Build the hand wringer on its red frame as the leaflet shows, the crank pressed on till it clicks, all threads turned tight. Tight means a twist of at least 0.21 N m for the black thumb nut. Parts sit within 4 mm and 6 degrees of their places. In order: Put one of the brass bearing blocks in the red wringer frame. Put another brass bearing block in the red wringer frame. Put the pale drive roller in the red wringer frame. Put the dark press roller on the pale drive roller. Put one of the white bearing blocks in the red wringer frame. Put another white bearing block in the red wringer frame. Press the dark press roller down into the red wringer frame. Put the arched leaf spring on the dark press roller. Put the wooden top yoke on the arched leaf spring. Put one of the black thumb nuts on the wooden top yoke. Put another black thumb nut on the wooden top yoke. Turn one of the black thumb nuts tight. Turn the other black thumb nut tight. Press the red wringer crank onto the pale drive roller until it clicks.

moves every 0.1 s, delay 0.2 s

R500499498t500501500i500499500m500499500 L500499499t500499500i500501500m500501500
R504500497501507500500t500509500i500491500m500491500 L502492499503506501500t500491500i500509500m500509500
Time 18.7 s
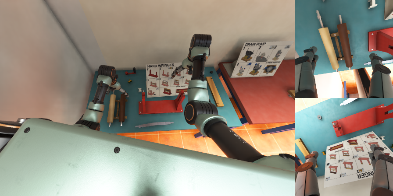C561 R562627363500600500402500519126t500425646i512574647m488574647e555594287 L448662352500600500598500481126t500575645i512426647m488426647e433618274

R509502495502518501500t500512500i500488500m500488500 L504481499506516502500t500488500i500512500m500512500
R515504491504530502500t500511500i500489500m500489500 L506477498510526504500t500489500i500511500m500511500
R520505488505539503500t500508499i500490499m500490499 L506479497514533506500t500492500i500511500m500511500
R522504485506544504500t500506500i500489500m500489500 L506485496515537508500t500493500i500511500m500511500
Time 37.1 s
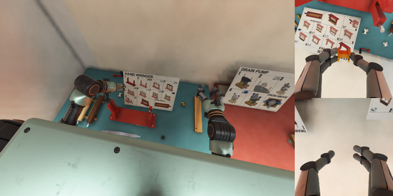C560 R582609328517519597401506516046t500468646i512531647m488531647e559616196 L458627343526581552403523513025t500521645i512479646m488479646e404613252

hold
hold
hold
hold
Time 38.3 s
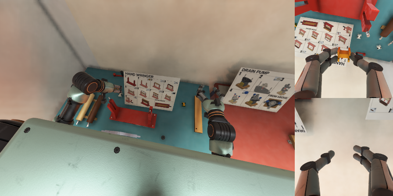C560 R582609328517519597402506516046t500468646i512531647m488531647e561616195 L453631339520589541402515515025t500521645i512479646m488479646e402610254

L475509482486503510500
L486504488492502506500
hold
hold
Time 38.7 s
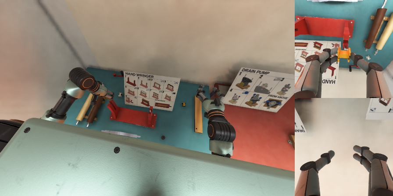C560 R582609328517519597402506516046t500468646i512531647m488531647e562616194 L440636331506598518402502519025t500521645i512479646m488479646e395604258

L501499499
hold
hold
L500505500
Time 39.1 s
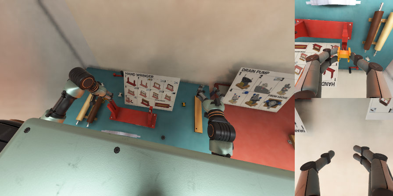C560 R582609328517519597402506516046t500468646i512531647m488531647e561616195 L439636330505598517402502520025t500521645i512479646m488479646e394604259

L500512500
L501517499500500501500
L501520499
L501519499
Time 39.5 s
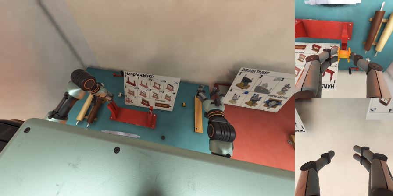C560 R582609328517519597402506516046t500468646i512531647m488531647e561616195 L439641331504599517402501520025t500521645i512479646m488479646e398607256

L501517498
L500513498
L500508499
L501504499
